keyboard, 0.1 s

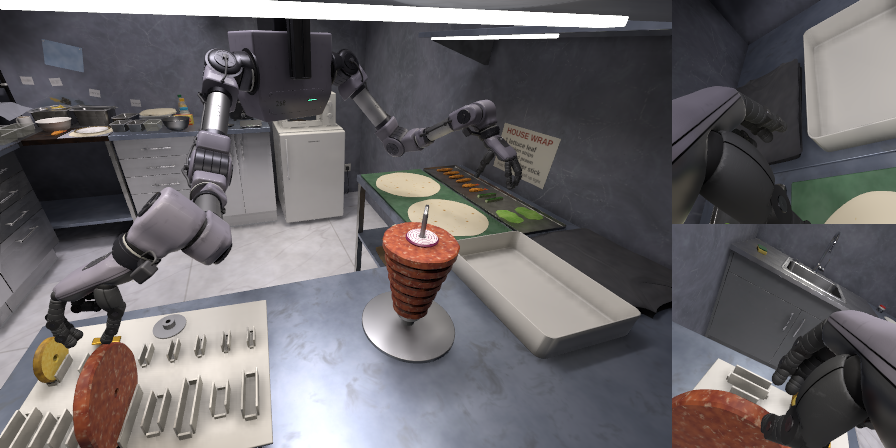R -370 387 328, -16 96 -21, -96 -21 -19, 27, tips 15 26 124, 22 68 125, 5 68 125, -11 40 66, -27 37 59. L 525 383 970, 0 100 0, -63 0 78, 96, tips 15 12 123, 26 -105 124, 5 -106 125, -16 -106 122, -40 -102 103. Base. Camera 590, 0 50 87, 100 -1 0

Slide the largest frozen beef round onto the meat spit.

R> f9 s3
